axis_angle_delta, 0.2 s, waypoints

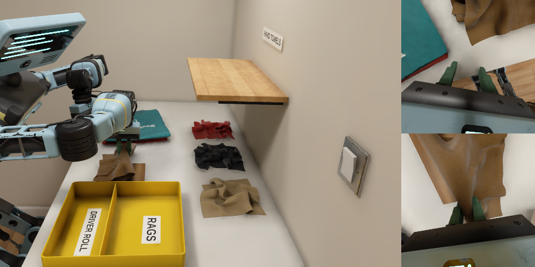R 507 1 49, 0 1 -100, -100 0 0, 20. L 370 127 83, 17 -9 -98, -50 -86 -1, 50. Base. Camera 627 -1196 661, 12 91 -40, 99 -10 5

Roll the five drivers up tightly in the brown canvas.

right position: 0.1 0.1 -0.1; rotation: -0.56 0.76 0.33 0.1; gripper: 1.7
base: 0.0 0.0 0.0
